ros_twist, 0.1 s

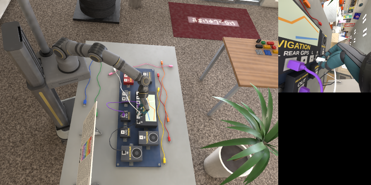R 376 -491 104, -59 -21 -78, 30 -95 2, 3, tips 13 28 104, 13 49 105, 5 38 52. Base. Camera 71 -899 1184, 29 44 -85, 91 -39 11

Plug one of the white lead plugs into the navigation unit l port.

twist: {linear: {x: 0.004, y: 0.000, z: -0.013}, angular: {x: 0.00, y: 0.00, z: 0.00}}
gripper: {position: 0.000}
thumb: {thumb_x: 0.000, thumb_y: 0.000, thumb_z: 0.000}
index: {index_x: 0.000, index_y: 0.000, index_z: 0.000}
middle: {middle_x: 0.000, middle_y: 0.000, middle_z: 0.000}
cmd_vel: {linear: {x: 0.000, y: 0.000}, angular: {z: 0.00}}
